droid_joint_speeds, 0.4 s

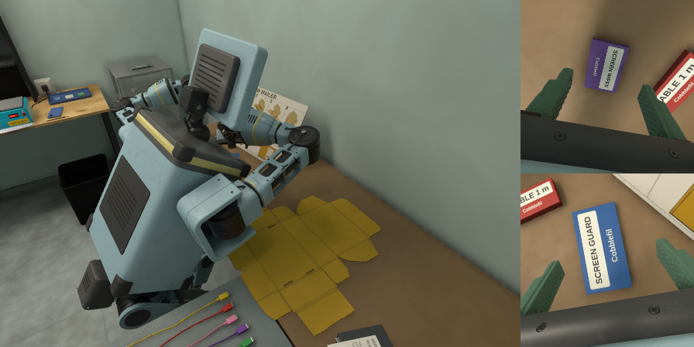R joints 139 -3 -88 110 -108 68 -119, 389 189 116, 30 49 -82, 85 -53 0, 105. L joints 137 96 -86 114 95 -104 14, 381 516 91, 1 0 -100, -9 -100 0, 75. Torso joints 244. Base. Camera -179 -787 783, 47 66 -59, 80 -60 -3

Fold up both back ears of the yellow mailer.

[0.00, 0.00, 0.00, 0.00, 0.00, 0.00, 0.01, 0.05, 0.00, 0.01, 0.00, 0.00, 0.00, 0.00, 0.00, 0.32, 0.000, -0.101, 0.014, -0.253]
